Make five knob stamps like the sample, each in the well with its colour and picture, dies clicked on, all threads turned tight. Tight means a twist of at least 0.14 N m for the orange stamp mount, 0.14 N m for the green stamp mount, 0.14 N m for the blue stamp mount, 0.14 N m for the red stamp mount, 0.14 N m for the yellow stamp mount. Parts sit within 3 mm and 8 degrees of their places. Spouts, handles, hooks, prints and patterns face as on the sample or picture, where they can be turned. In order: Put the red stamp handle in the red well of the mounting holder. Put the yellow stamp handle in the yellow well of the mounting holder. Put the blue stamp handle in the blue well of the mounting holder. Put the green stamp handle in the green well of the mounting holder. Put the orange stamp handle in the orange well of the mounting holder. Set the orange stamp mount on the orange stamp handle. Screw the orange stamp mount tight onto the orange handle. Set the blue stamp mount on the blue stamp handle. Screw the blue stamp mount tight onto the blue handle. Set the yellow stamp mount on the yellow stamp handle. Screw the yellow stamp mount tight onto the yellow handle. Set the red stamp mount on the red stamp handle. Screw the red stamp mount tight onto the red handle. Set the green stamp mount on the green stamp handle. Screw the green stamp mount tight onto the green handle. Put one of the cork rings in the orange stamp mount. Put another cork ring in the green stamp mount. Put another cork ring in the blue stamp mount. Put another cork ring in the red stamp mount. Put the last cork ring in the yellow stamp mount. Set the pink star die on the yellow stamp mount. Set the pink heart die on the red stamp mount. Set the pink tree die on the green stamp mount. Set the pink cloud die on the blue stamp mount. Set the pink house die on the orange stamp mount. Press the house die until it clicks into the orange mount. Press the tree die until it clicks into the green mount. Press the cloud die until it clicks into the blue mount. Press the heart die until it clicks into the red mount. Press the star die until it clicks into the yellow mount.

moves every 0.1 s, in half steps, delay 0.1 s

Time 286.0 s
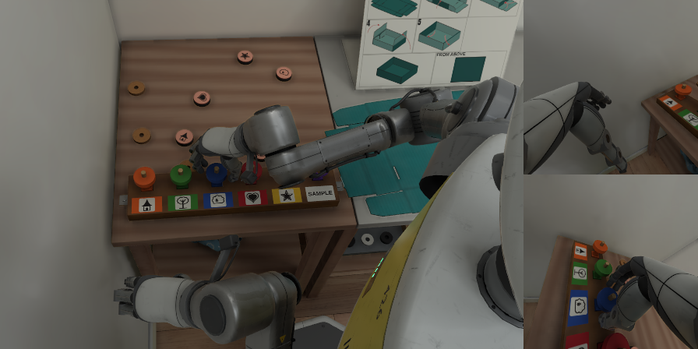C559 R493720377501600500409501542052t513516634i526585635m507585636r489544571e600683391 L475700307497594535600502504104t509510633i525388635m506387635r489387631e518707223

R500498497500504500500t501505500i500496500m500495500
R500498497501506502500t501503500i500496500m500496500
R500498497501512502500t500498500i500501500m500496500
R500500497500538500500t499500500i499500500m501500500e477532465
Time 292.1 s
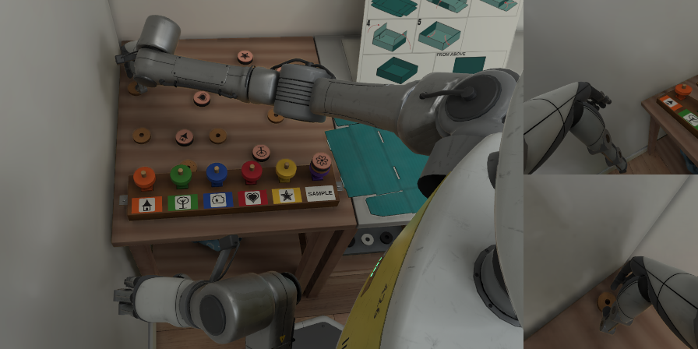C559 R438732447488598484451508587024t515523624i517579625m507547579r489544570e534669391 L475700307497594535600502504104t509510633i525388635m506387635r489387631e519707223

Rt499495499i499505500
hold
R502498499
R503510498
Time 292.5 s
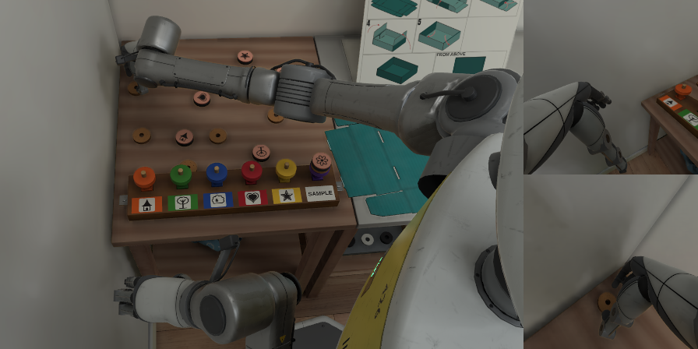C559 R437732447487598484450508587031t514518623i516583625m507547580r489544572e534669390 L475700307497594535600502504104t509510633i525388635m506387635r489387631e519707223

R503522498
R503526498
R502522499
R502512496
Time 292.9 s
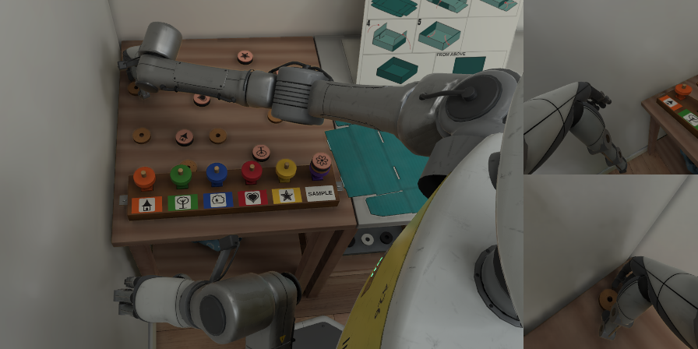C559 R438737447487598484450508587032t514518623i516584625m507547580r489544572e533669389 L475700307497594535600502504104t509510633i525388635m506387635r489387631e519707223

hold
hold
hold
R502504496t501504499i501496500
Rt501505499i501495500
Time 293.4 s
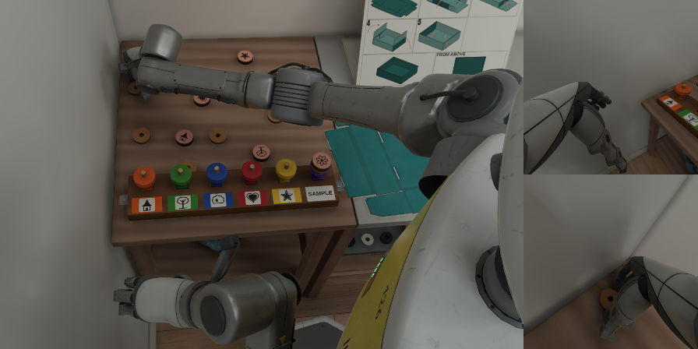C559 R438737447487598485451507587030t514518623i516583624m507547580r489544572e533669389 L475700307497594535600502504104t509510633i525388635m506387635r489387631e519707223

hold
Ri500495500
Rt500501500i500495500
Ri500495500
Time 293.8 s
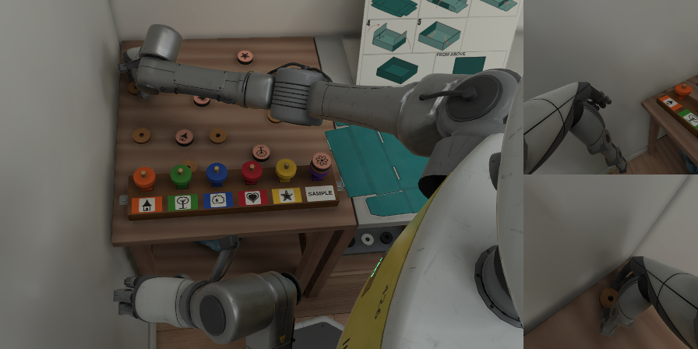C559 R438737447487598485450507587024t515522622i517577623m507547580r489544572e532669389 L475700307497594535600502504104t509510633i525388635m506387635r489387631e519707223

Rt500499500i500500501
Rt500503500i500498500m500500499r500500499
Rt501506499i501496499m500500497r500500497
Rt501508498i501493498m500500496
Rt500507498r500500497
Rt500508499i501492498m500500497r500500497
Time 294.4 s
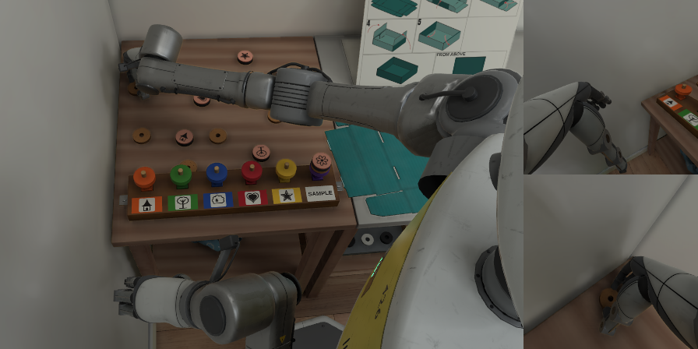C559 R438738447487598484450507587022t515524622i517576623m507547577r489544569e532669389 L475700307497594535600502504104t509510633i525388635m506387635r489387631e519707223

R502496496t500507499m500500497r500500497
R502490496t500507499m500500497r500500497
R503480498t500507499m500500497r500501497
R502472499t500507499i500495499m500500497r500501497
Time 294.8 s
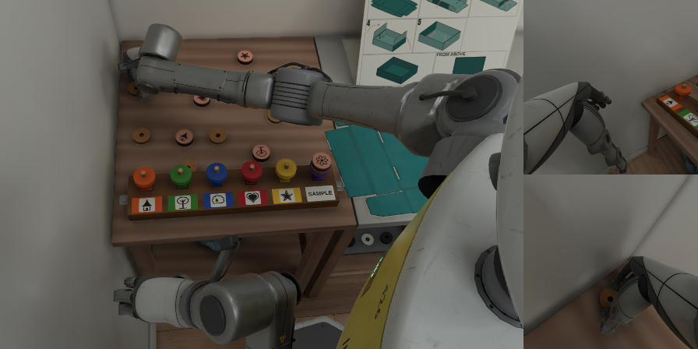C559 R438737447487598484451508587021t515524622i517574623m507547574r489544566e533669389 L475700307497594535600502504104t509510633i525388635m506387635r489387631e519707223

R503466485500492500500t500504499i500498500m500500497r500501497
R509462463499480498500i500499500m500501498r500501498e536506520
R516460436499472498500t500504499i500498499m500501500r500501500
R520458413499470498500i500496499
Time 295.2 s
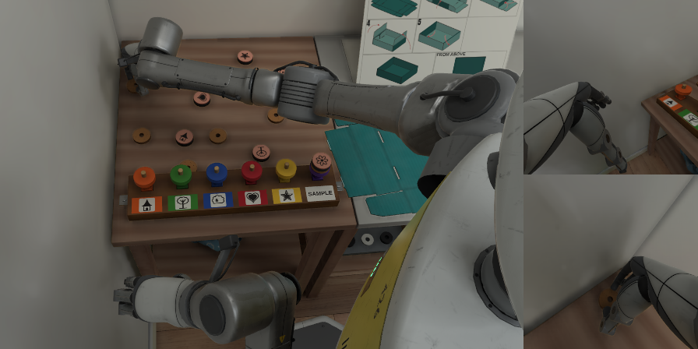C559 R438731444488598483445508583021t515524622i517575623m507548570r489545562e538671391 L475700307497594535600502504104t509510633i525388635m506387635r489387631e519707223

R523460397496468498500t500505499i501495499m501500500
R524460392496468498500t500506499m500500498r500500499
R524462389496468498500t500507499i501494499
R524464389496468498500t501508498i501493498r500501498
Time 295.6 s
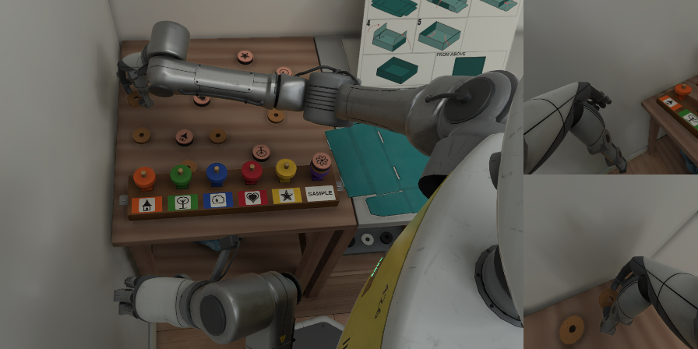C559 R443723425493598481429509570021t515524622i518574623m507548570r489546562e550676393 L475700307497594535600502504104t509510633i525388635m506387635r489387631e519707223

R524464389495468497500t501508498m500500499e529506505
R524464389495468497500t501509498i501492498e522502505
R524464389496468498500t501509498
R524464389496468498500
